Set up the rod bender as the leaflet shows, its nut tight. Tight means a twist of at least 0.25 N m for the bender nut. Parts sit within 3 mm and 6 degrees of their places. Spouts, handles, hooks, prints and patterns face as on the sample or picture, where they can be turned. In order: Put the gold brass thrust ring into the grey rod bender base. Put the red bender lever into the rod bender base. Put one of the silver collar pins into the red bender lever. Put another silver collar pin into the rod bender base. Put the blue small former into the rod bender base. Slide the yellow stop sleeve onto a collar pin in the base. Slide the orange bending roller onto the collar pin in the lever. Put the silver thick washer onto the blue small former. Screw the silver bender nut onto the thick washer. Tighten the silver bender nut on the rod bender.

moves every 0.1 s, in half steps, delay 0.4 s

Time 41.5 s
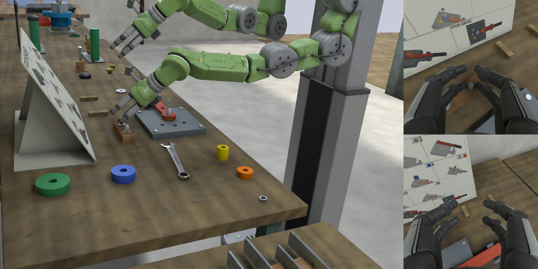C523 R436575598428569501501500600046t518469646i518531646m482530646r482469646e538553646 L442619560430570513518500598009t519511647i518486647m482486647r482515647e561571570

Lt500497498i500504498m500505498r500494498
Lt500490495i500514493m500516493r500482493
Lt500492496i500511495m500513495r500486495
Lt500497498i500504498m500506498r500493497
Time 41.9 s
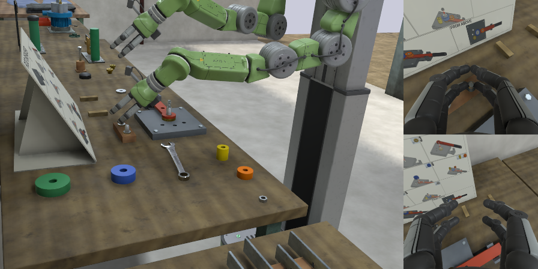C523 R436575597428569501501500600046t518469646i518531646m482530646r482469646e538553646 L442619560430570513518500598000t519506647i518492647m482488647r482515647e561571570

Li500503498
L503488501t500498498
L503474501t500498499r500493498
L508454507500504500500
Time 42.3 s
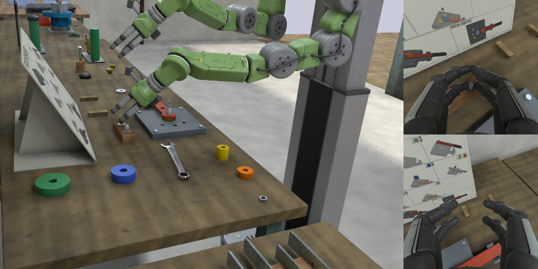C523 R436576598428569501501500600046t518469646i518531646m482530646r482469646e538553646 L442619560430570513518500598000t519504646i518493646m482489647r482513647e561571570

L516440516500508500500
L535444538500522500500i500503499
L556458563500538500500
L570474576500546500500
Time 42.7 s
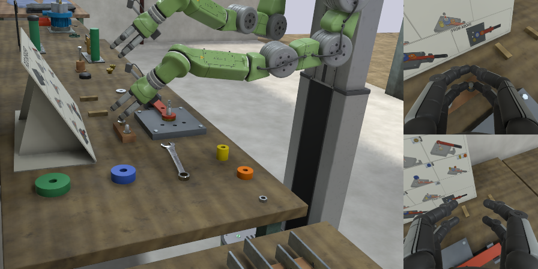C523 R436576597428569501501500600046t518469646i518531646m482530646r482469646e538553646 L442614560430570514519500598000t519505646i518492646m482489647r482514647e562570570

L573482581502550499500
L573486581502552499500
L571490582500550500500
L562504571500544500500
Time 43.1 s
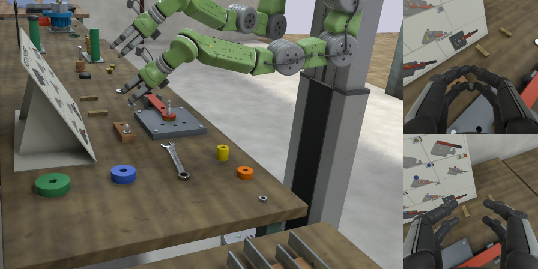C523 R436575598428569501501500600046t518469646i518531646m482530646r482469646e538553646 L453604572435570529541500591000t519505646i518492646m482489647r482514647e569569572

L548520553502534499500
L530530534502522499500
L513530516
L505520504
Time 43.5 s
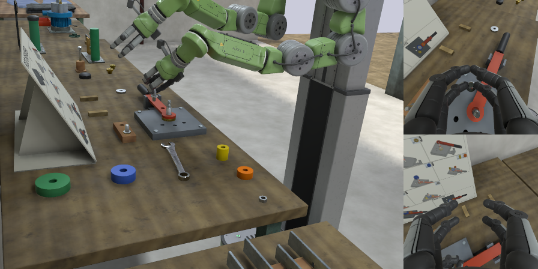C523 R436575597428569501501500600046t518469646i518531646m482530646r482469646e538553646 L468603589449570550570501571000t519505646i518492646m482489647r482514647e575570574

hold
hold
hold
L501500502
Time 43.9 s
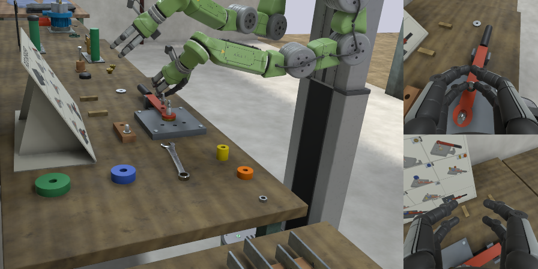C523 R436576597428569501501500600046t518469646i518531646m482530646r482469646e538553646 L472609594454570555577500564000t519505646i518492646m482489647r482514647e576571575

L502506503
L502508503
L503510501i500504499
L502510499
L503510501
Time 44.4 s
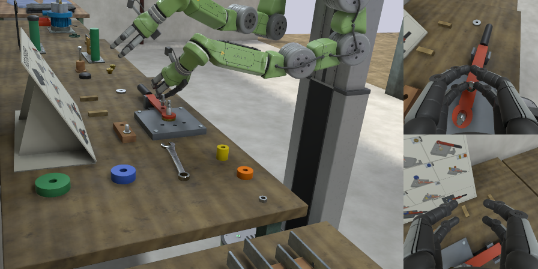C523 R436575598428569501501500600046t518469646i518531646m482530646r482469646e538553646 L472609594454570555577500564000t519505646i518492646m482489647r482514647e576572575

L503510501t500497499
L503510501
L501508502
L501508502
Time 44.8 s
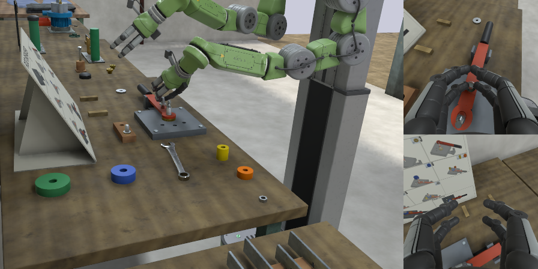C523 R436576597428569501501500600046t518469646i518531646m482530646r482469646e538553646 L472612594454570555577500564000t519505646i518492646m482489647r482514647e576573575

L501508502
L503504501
L503502501
hold
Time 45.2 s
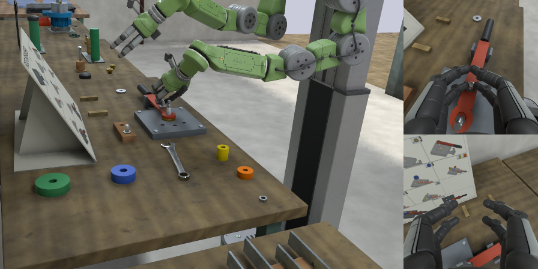C523 R436576597428569501501500600046t518469646i518531646m482530646r482469646e538553646 L472614594454570555577500564000t519505646i518492646m482489647r482514647e576573575

hold
Rt500504500i500496500m500496500r500505500 Lt500502500i500499499m500502499r500497498
L503500501499498498500t500519502i500483502m500487501r500512501
Rm500496500 L503500501500496500500t500537501i500466501m500470500r500528500
Rt500500501i500499500m500499500r500501500 L501496502500494500500t500539500i500462501m500465500r500533500
Rt500506499i500490498m500490498r500510498 L501486502i500472499
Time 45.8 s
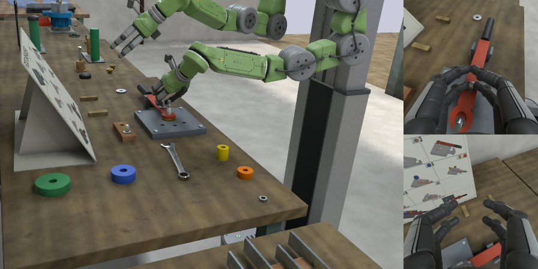C523 R437575598428569501501500600046t518469646i518531646m482530646r482469646e538553646 L472615594454570555577500564000t519505646i518492646m482489647r482513647e576573575

Rt500501500i500499500m500499500r500502500 L502474499
Rt500505499i500493499m500493499r500507499 L501458486500496500500i500495499
Rt500499501i500502501m500503501r500497501 L500450468500490500500
Rt500499501i500502501 L497452442501480502500
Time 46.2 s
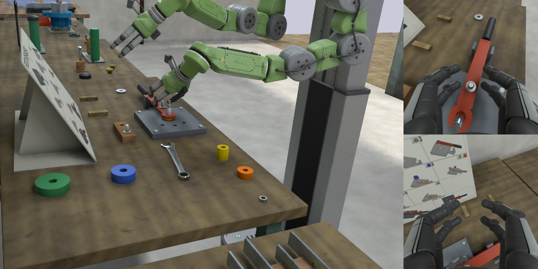C523 R436576597428569501501500600039t518473646i518527646m482527646r482473646e538553646 L471614594453570553575500567065t519541648i518461648m482461648r482539648e577573575

L495464418500472500500
L495476404500470500500
R502500499 L492482399500468500500
R504504491500496500500 L492486399500466500500
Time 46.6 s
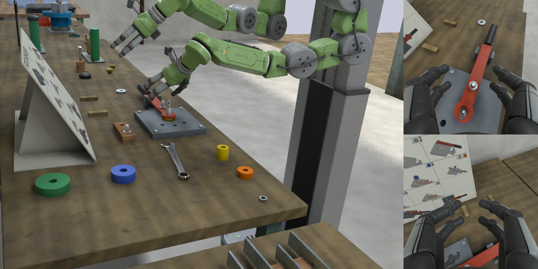C523 R436576598428569501501500600030t518476646i518523646m482522646r482478646e538553646 L471605589450570550571500571080t519548647i518452647m482453647r482547647e578570574

R506512478500492500500 L493490401498466501500
R513524458500488500500 L493492401498466501500
R518534437500482500500 L492490399500466500500
R519544423500476500500 L494490398500466500500
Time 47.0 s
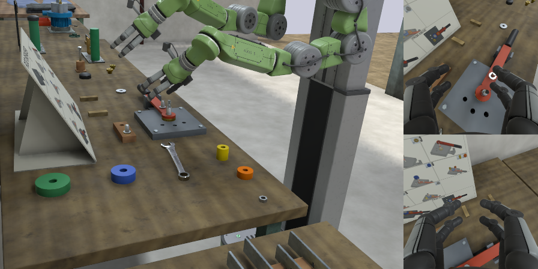C523 R436576597428569501501500600034t518475647i518525646m482525646r482475646e538553646 L469601567439570538552499585080t519548647i518452647m482453647r482547647e579569570

R520550413499474498500 L494492398498464501500
R523552409499472498500 L492492399498464501500
R523550409498472501500 L491490402498466501500
R523552409498472501500 L493492401497466499500
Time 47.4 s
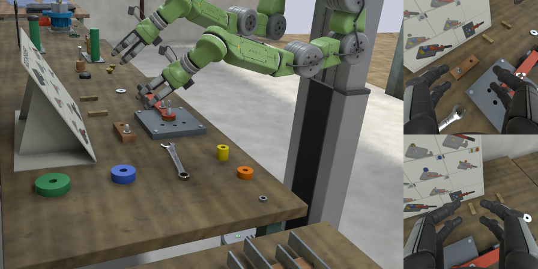C523 R439582586428569493490499599034t518475647i518525646m482525646r482475646e538556642 L467599544432570522529499596080t519548647i518452647m482453647r482547647e577568565

R521552410499472498500 L493492401497466499500
R519554416499474498500 L491490402498466501500
R518558426499476498500 L491492402498466501500
R514558447500482500500 L491492411498468501500
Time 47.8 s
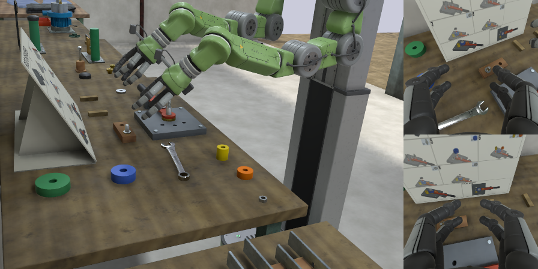C523 R444594565431570479470499595034t518475647i518525646m482525646r482475646e537559636 L465597521428570503504499600080t519548647i518452647m482453647r482547647e574566559

R509552467498488501500 L493492426498472501500
R507542487 L495492450498480501500
R503530501 L499494473497488499500
R502514503 L500496491
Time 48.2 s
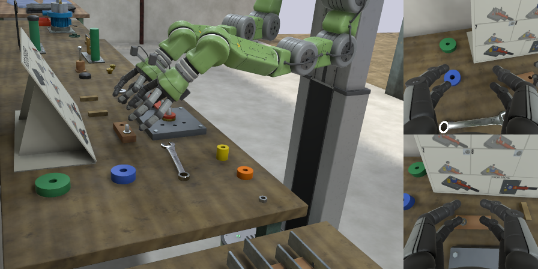C523 R447606547437571468454499589034t518475647i518525646m482525646r482475646e534560628 L463596498430570485479499598080t519548647i518452647m482453647r482547647e568562552

L500498500500498500500
R502498503
hold
hold
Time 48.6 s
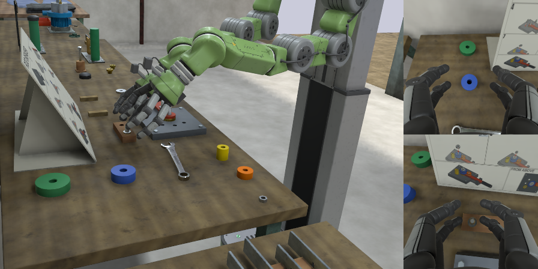C523 R448615544438570465451499587034t518475647i518525646m482525646r482475646e534563627 L462595488433570476466500594080t519548647i518452647m482453647r482547647e566560550

hold
R500498504
R498496505 L501498506
hold
hold
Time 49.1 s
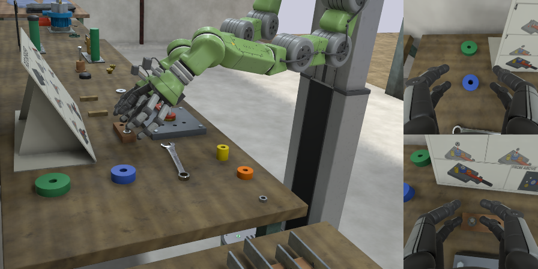C523 R448615544438570465451500587034t518475647i518525646m482525646r482475646e534563627 L462595487433570476466500594080t519548647i518452647m482453647r482547647e565560549

L501496502
hold
R501504502t500505500i500495500m500496500r500505500
R501512502
R502516503t500505500m500496500
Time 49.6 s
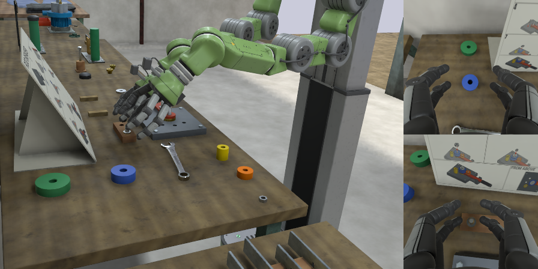C523 R448615544438570465451500587034t518475647i518525646m482525646r482475646e534563627 L462595488433570476466500594080t519548647i518452647m482453647r482547647e565560550

R502514503t500505500i500495500m500496500r500505500
R502510503t500505500i500495500m500496500r500505500
Rt500505500m500496500r500505500e497516499 Le496496497
Rt500505500i500495500m500496500r500505500
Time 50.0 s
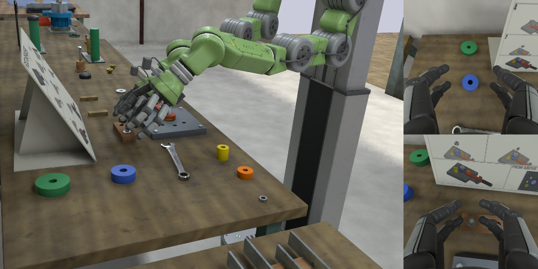C523 R448617544438570465451500587026t519479647i518521646m482522646r482479646e534564627 L462595488433570476466500594080t519548647i518452647m482453647r482547647e565560549

Rt500505500i500495500m500496500r500505500
Rt500505500i500495500m500496500r500505500
Rt500505500i500495500m500496500r500505500
Rt500505500i500495500m500496500r500505500
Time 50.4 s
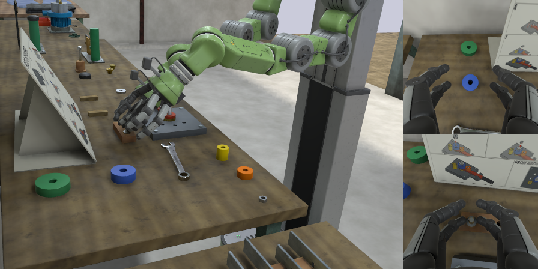C523 R448619544438570465451500587016t519485647i518517646m482518646r482484647e534566627 L462595488433570476466500594080t519548647i518452647m482453647r482547647e565560550

Rt500505500i500495500m500501500r500500499
Rt500504500i500495500m500501500r500500499
Ri500495500
Rt500506497i500491496m500489496r500511496
